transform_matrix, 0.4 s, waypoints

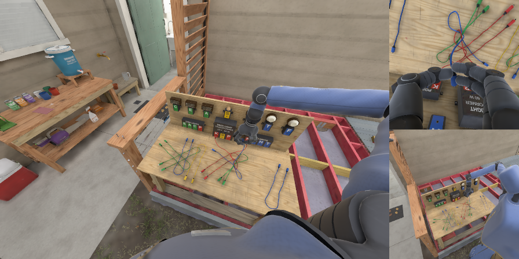R 594 -455 225, 3 -3 -100, 40 92 -2, 0, tips 0 -14 159, 15 4 159, -15 14 160. Camera 133 -27 915, 68 -14 -72, -21 -98 -1
matrix: -0.918 0.396 0.029 0.594 0.396 0.918 -0.029 -0.455 -0.038 -0.015 -0.999 0.225; gripper: 0.000; thumb: 0.000 -0.014 0.159; index: 0.015 0.004 0.159; middle: -0.015 0.014 0.160

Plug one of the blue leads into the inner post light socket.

matrix: -0.804 0.593 0.048 0.665 0.592 0.805 -0.026 -0.517 -0.055 0.007 -0.998 0.232; thumb: 0.000 -0.001 0.151; index: 0.015 -0.005 0.154; middle: -0.015 0.002 0.154
